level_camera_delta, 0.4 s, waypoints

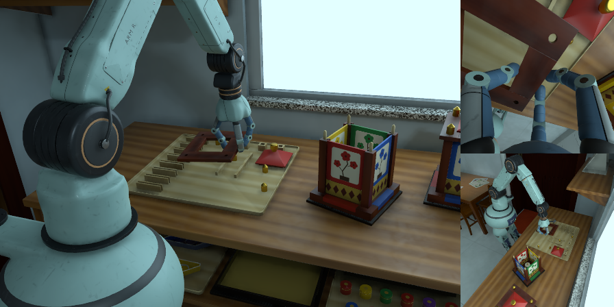R -13 535 1118, 6 100 6, 93 -3 -37, 35, tips 0 -37 147, 17 12 143, -13 13 144. Base. Camera 660, -3 45 89, 100 6 0

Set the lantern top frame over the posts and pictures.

R575435467499500500485t500520494i501490498m501482495 B500500500
